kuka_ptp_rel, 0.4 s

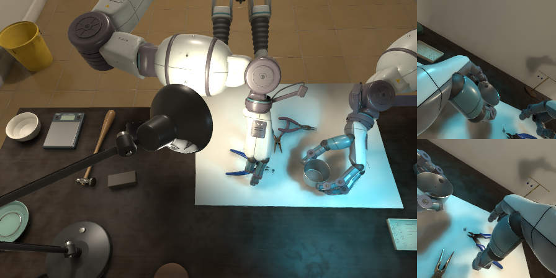R joints 116 30 -86 108 42 -90 88, 775 7 43, 3 -1 -100, 98 -18 3, 69, tips 21 -5 154, 22 116 155, 9 54 92. L joints 104 63 -86 112 14 -24 140, 817 157 68, 33 -83 -45, -93 -37 0, 54, tips 22 -20 153, 30 -94 154, 6 -95 153. Torso joints 276. Camera 1100 -86 741, -50 -5 -87, -3 100 -5

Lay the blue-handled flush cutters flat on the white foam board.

R: PTP_REL {A1 -0.33, A2 0.23, A3 -0.16, A4 0.05, A5 -0.34, A6 0.58, A7 -0.39}
R: GRIP(55.3)
R: SET_thumb({thumb_x 0.0, thumb_y 8.4, thumb_z -1.2})
R: SET_index({index_x 0.1, index_y -5.1, index_z -0.8})
R: SET_middle({middle_x -1.0, middle_y 0.0, middle_z 3.0})
L: GRIP(39.2)
